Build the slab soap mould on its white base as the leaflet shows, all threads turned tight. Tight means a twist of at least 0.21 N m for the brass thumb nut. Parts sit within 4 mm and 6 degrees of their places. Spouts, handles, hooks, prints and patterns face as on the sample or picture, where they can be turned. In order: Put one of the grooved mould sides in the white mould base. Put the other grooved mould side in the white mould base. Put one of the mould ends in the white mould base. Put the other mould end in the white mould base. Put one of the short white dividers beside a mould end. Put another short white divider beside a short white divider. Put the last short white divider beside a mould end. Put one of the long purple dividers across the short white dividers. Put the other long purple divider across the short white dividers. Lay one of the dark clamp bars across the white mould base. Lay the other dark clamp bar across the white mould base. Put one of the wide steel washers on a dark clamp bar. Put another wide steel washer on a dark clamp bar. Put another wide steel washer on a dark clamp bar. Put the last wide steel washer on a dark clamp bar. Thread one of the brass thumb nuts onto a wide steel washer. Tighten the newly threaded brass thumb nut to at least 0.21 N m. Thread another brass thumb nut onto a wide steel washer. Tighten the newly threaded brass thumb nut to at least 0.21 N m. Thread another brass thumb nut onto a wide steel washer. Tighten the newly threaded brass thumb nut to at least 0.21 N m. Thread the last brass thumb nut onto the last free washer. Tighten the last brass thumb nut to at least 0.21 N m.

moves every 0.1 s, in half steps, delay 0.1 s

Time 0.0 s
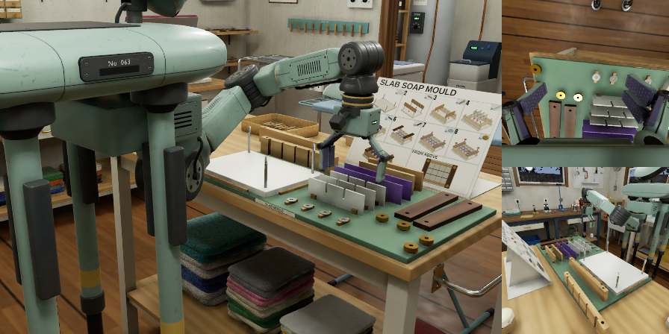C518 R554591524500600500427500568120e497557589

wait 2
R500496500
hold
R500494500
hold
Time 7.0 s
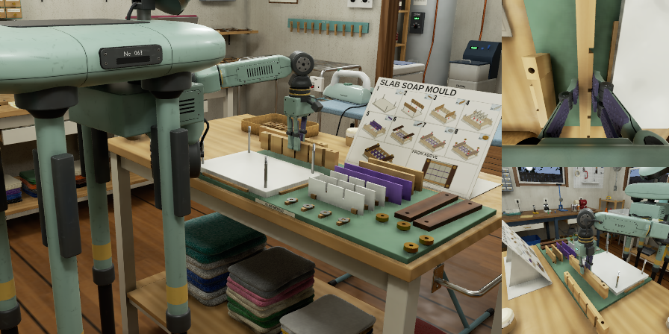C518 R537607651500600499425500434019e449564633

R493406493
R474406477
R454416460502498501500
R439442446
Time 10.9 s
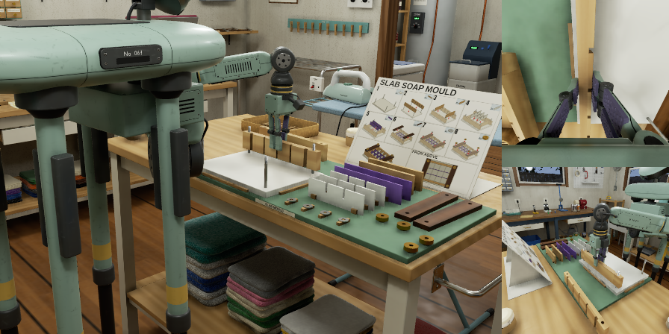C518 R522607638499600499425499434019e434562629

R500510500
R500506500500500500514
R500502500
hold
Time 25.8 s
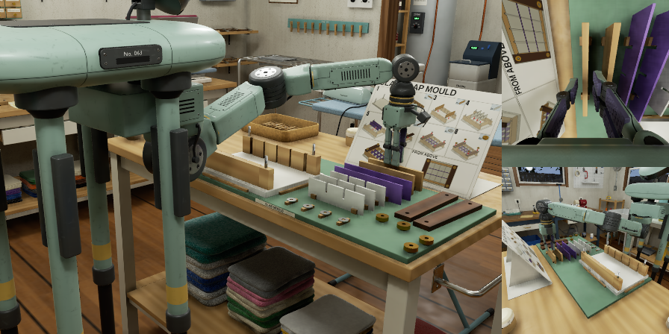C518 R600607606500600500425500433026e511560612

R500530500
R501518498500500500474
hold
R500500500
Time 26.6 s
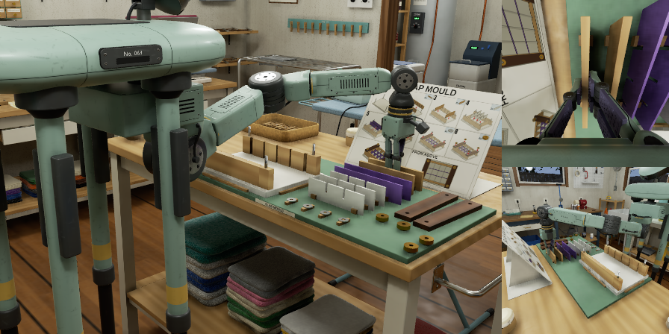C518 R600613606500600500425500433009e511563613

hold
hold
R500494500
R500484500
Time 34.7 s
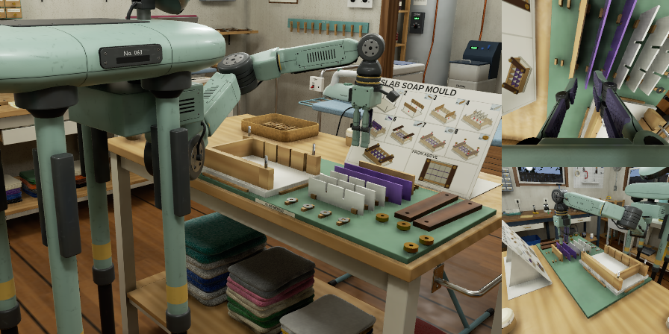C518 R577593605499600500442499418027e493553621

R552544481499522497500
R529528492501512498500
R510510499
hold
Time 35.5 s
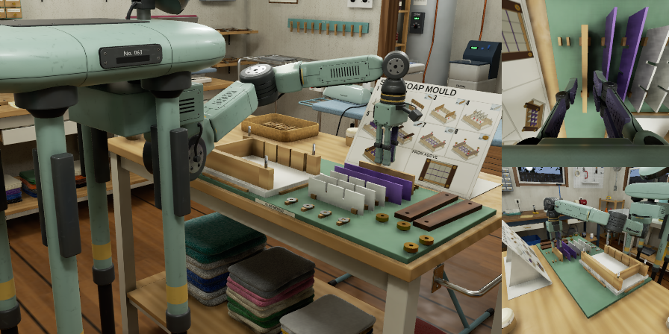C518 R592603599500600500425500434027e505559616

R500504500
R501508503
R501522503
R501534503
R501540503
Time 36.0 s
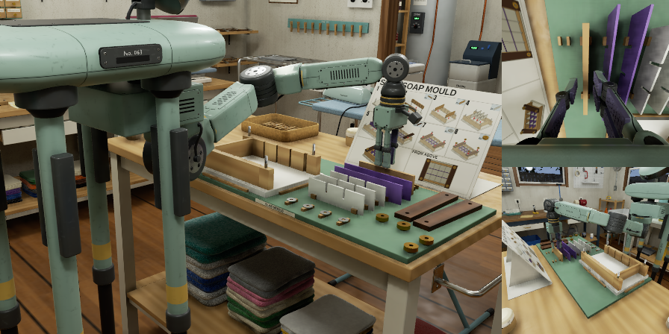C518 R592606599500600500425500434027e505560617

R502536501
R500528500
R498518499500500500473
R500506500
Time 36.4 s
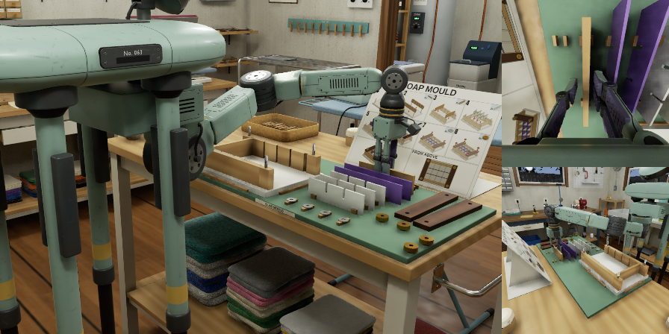C518 R592613599500600500425500434027e505563618

hold
hold
R500498500
hold
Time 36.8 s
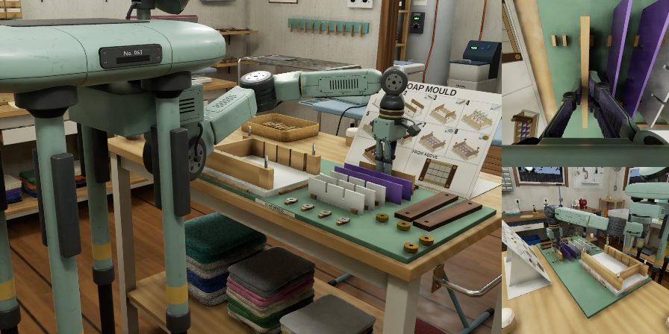C518 R592613599500600500425500434010e505564618

hold
hold
hold
R500494500
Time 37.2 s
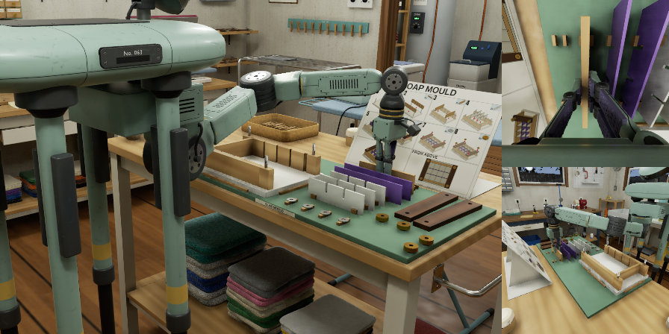C518 R592613599500600500425500434009e505564618

R500484500
R498462499
R493440500500496500500
R478422501500486500500
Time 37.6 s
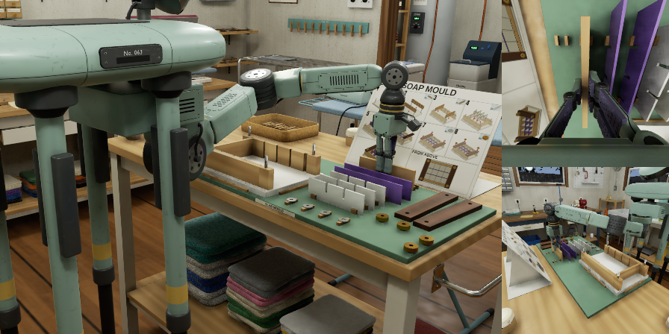C518 R592608599500600500425500433009e505562618

R458412502500472500500
R431410502500454500500
R405412502500438500500
R390432502498430499500
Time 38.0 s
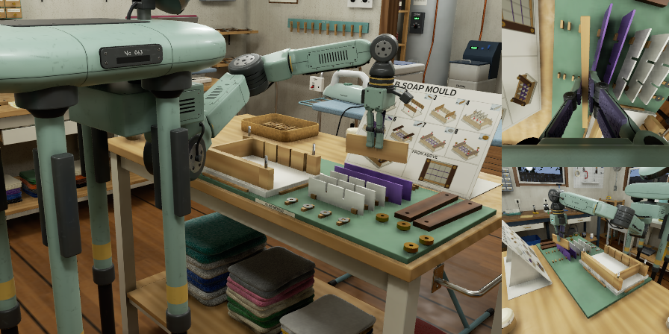C518 R584593600500600501439501420009e498553618

R383452503497424501500
R377474504498420503500e392486527
R380490503498422503500e394498523
R380500503499422502500e392508522
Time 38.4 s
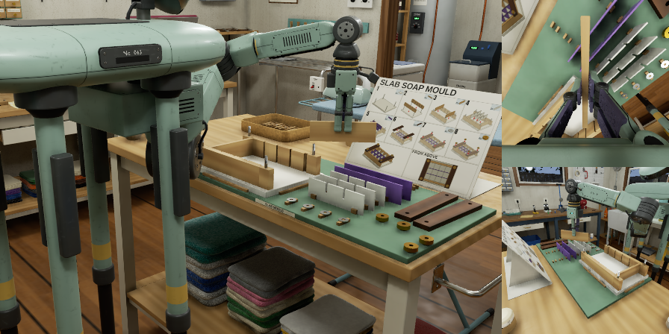C518 R561582600501600501487501401009e476544622

R377500504499422502500e389510516
R385500504497424501500e389504504
R392506504496428502500
R414520503499444502500
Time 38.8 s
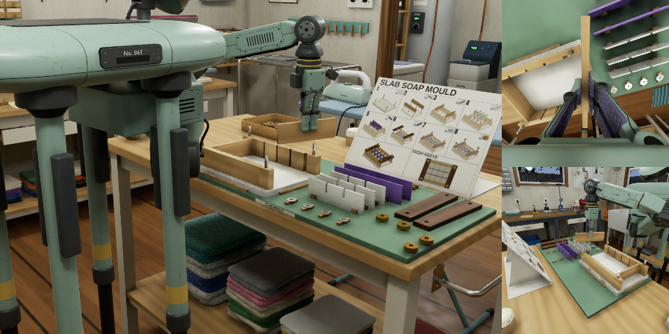C518 R534582601501600501546500411009e453545625

R438534501499460502500
R467548501499478502500
R486550500499490502500
R497540501
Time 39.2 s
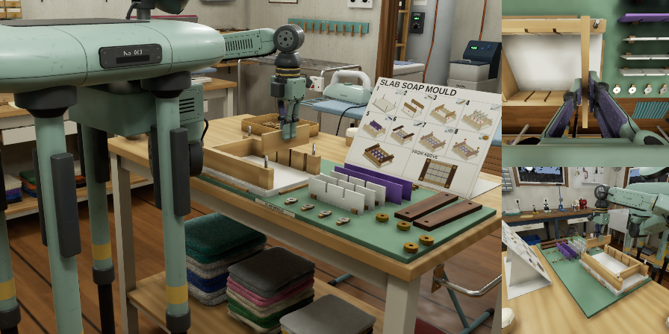C518 R523589601500600500566500425009e438545623

R500522500
hold
hold
hold
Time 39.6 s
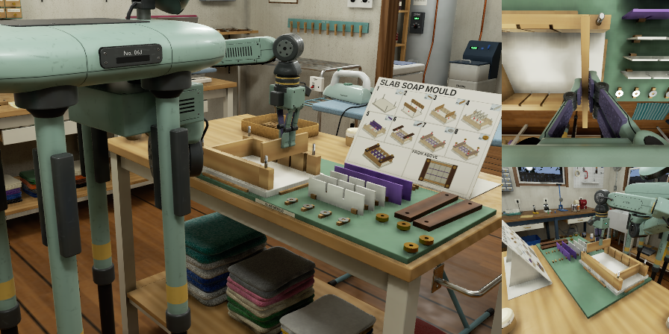C518 R523593601500600500566500425009e437547624

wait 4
R502504501
R502508501501500503500
R502510501
R500508500
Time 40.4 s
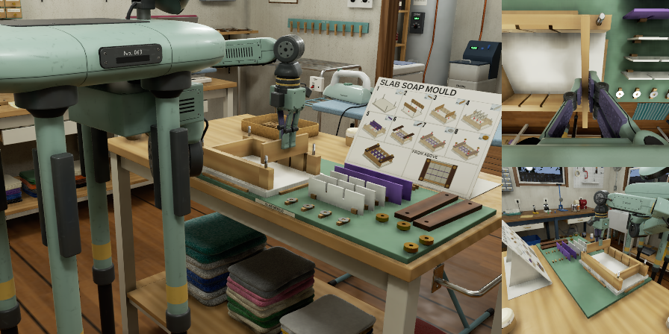C518 R523594601499600501566501425009e437547624

R500508500
R500508500
hold
hold
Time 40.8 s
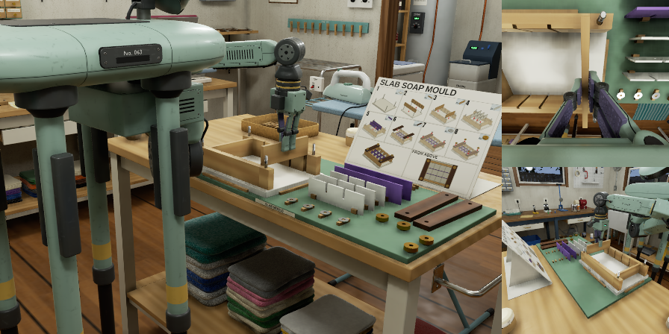C518 R523596602499600501566501425009e438548625

hold
R500504500
R500514500
R500530500
R500542500
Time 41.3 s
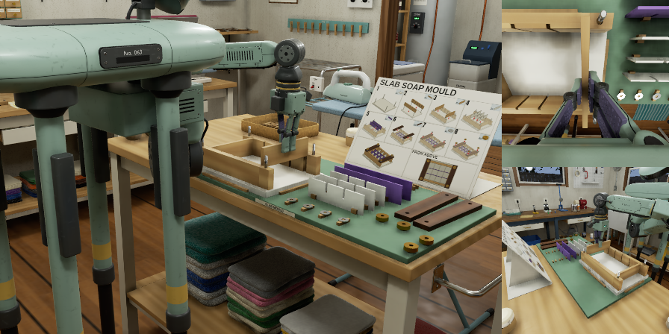C518 R523597602499600501566501425009e438548625

R498548499
R500544500
R498532499
R500520500
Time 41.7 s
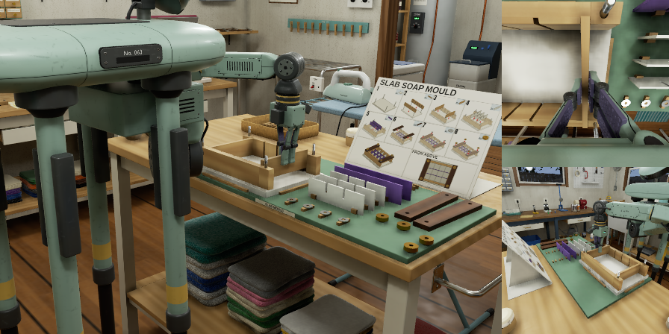C518 R523606601498600501566501425009e438552626

R500510500
R500504500500500500515
hold
hold
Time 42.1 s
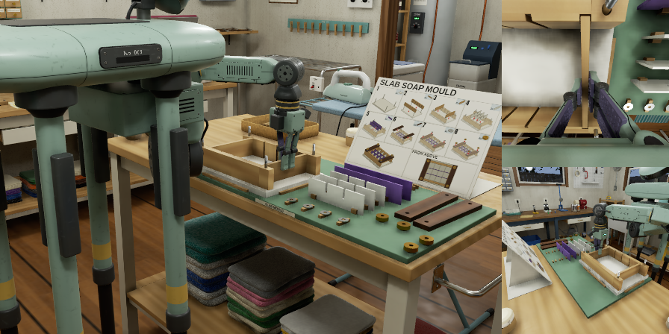C518 R523609601499600501566501425009e437553627

hold
R500500500
hold
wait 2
R500492500
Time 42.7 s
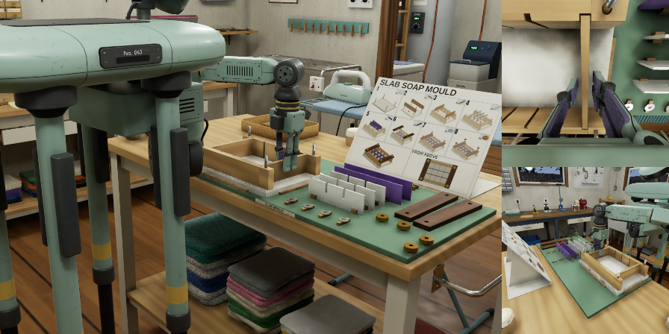C518 R523609601499600501566501425024e437553627

R500482500
R501460498500502500500
R504446493500506500500
R514448481500522500500
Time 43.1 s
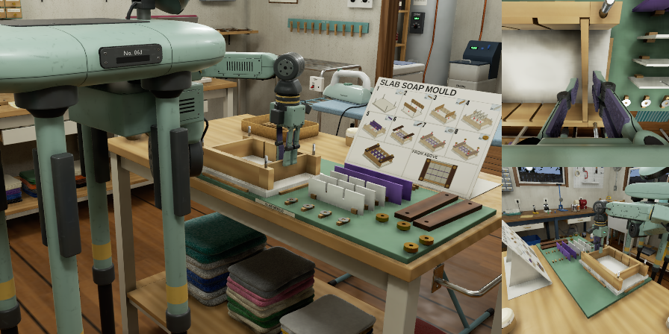C518 R523604601499600501566501425024e437551626

R527464465500542500496
R545482443500568500500
R558494425498588499500
R564500415498600499500e617530516
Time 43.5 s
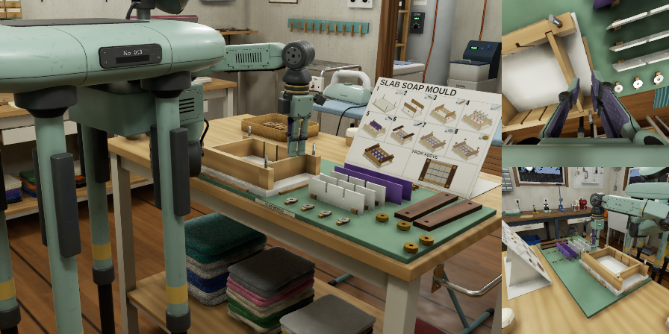C518 R530597593499600501535501406020e446549627

R567502412498606499500
R567504412500604500500
R563508414500600500500
R556522424498588499500
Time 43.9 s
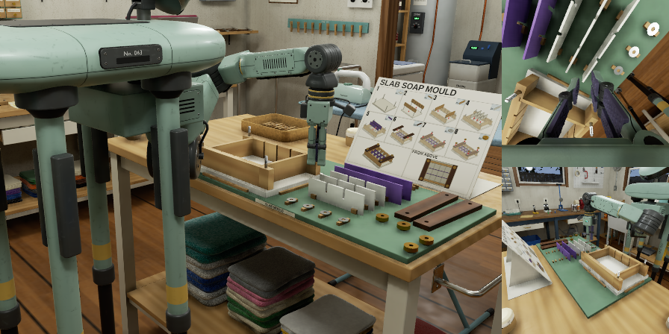C518 R544597575499600501463501407020e471555629

R544534440498572499500
R529534461498548499500
R515524479499524497500
R504512493500508500500
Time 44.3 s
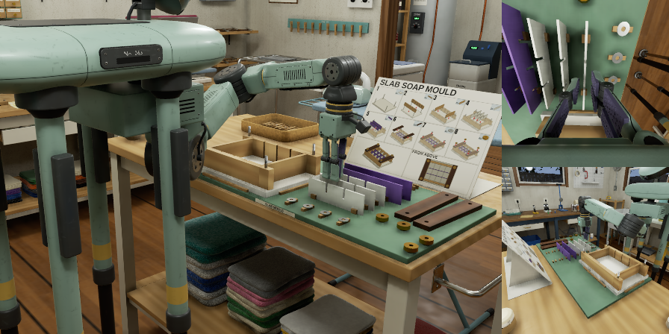C518 R552603564500600500427500432020e488560626

hold
R502498501500500500500
hold
hold
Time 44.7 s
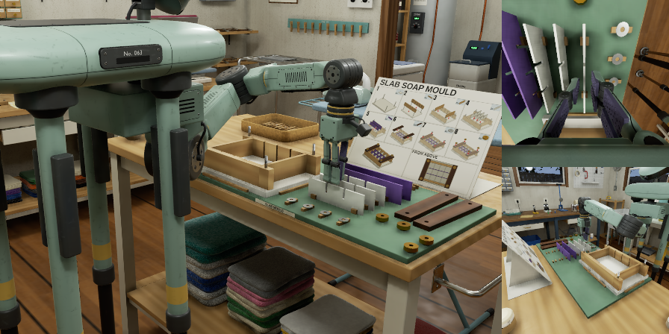C518 R552604563500600500425500434020e489561625

hold
R500504500
R502510501
R502522501
R502534501
R502540501
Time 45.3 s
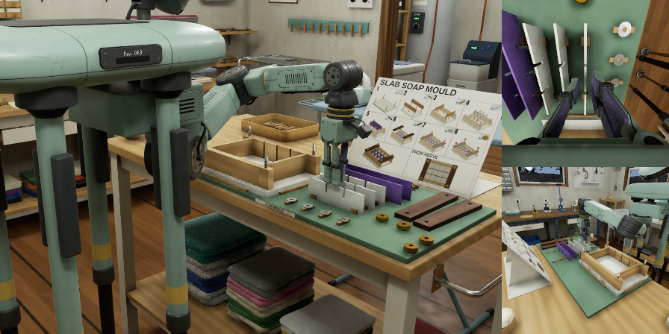C518 R552606563500600500425500434020e489562626

R502538501
R500528500
R500516500500500500480
hold
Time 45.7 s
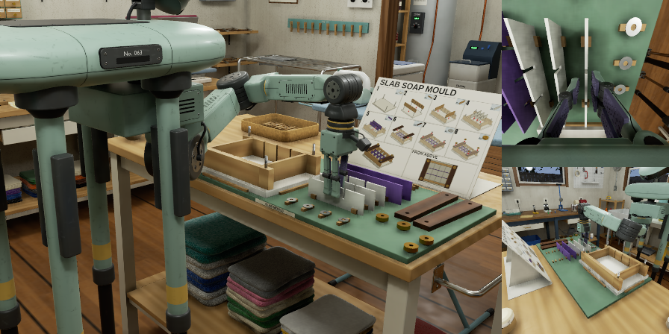C518 R553613563500600500425500434020e490566627

R500500500
hold
hold
hold
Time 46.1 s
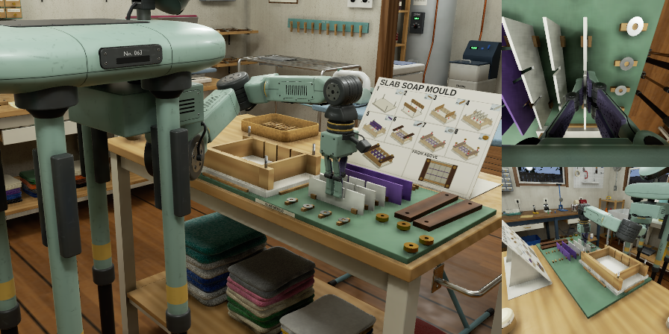C518 R553614563500600500425500434003e490566627

R500494500
R499484502
R492460509501494498500
R483436520501486498500
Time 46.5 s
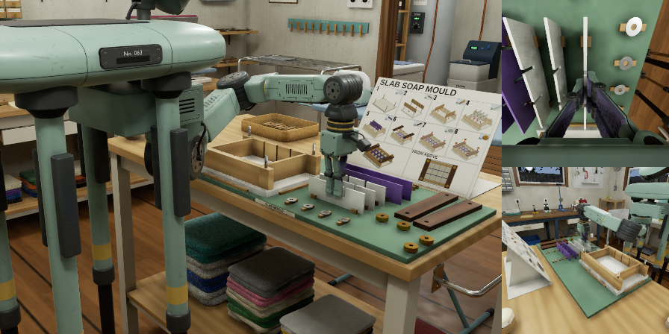C518 R553613564499600500425500434003e489565627

R465418542500472500500
R448414564499458502500
R430426586499446502500e392476518
R420446599500438500500
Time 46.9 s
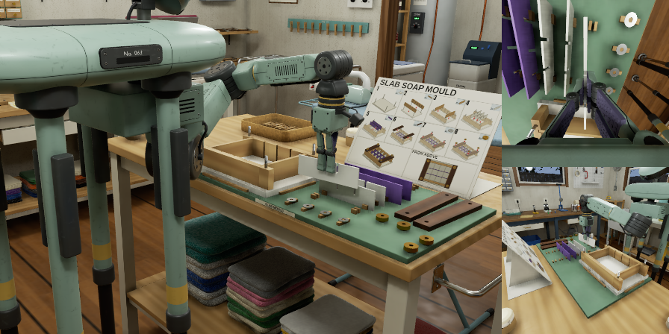C518 R546598571500600500438500421003e479558628

R415472603500434500500
R415488603499432502500
R415498603501434503500
R414500604501432503500e361482473
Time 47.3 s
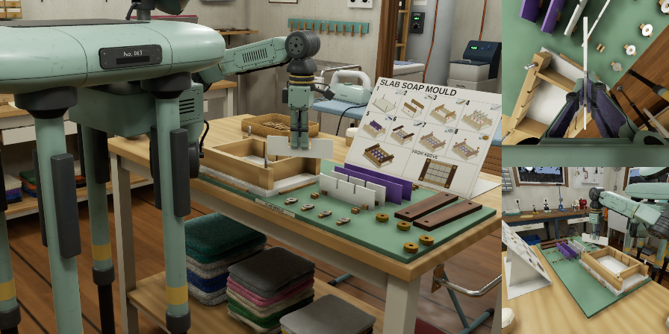C518 R530590591501600500479500402003e452557630

R414502604502432501500e367476460
R416500601502434501500e384488459
R415500603500434500500
R419500600500436500500
